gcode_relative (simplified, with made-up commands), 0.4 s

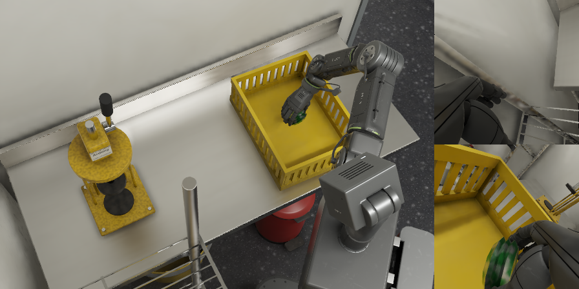R 251 -540 1004, 0 1 -100, 50 87 1, 58, tips 13 6 104, 18 77 105, 3 77 105, -11 72 102, -23 74 91. L 575 393 1193, 0 0 -100, -100 0 0, 81, tips 13 10 103, 18 -89 104, 3 -90 105, -11 -90 102, -24 -88 86. Camera 234 460 2556, 14 -46 -88, -95 -31 1

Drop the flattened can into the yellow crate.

T1 G91 G1 X0.2 Y2.4 Z-0.2 A0.0 B0.0 C0.0 S42.9
